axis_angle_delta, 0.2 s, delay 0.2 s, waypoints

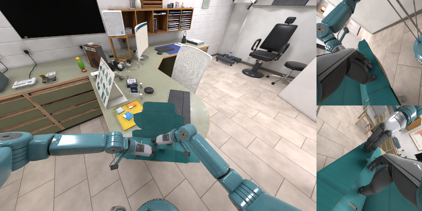R 439 -21 768, 26 2 -97, 0 100 2, 68, tips 14 5 125, 21 87 125, 4 89 125. L 371 67 784, 22 -5 -97, 1 100 -5, 18, tips 15 -29 124, 21 -64 125, 4 -59 122. Base. Camera 141 0 1378, 72 1 -69, 1 -100 0

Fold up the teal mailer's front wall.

right position: -0.3 0.0 -1.5; rotation: 0.62 0.63 0.46 1.2; gripper: 5.3; thumb: 1.1 0.9 0.0; index: 0.2 0.2 0.0; middle: 0.0 0.0 0.0
left position: 0.8 0.4 -1.2; rotation: 0.05 0.67 0.74 1.0; gripper: 2.8; thumb: 0.0 -0.1 0.0; index: 0.0 0.0 0.0; middle: -0.2 -2.3 0.9
base: 0.0 0.0 0.0
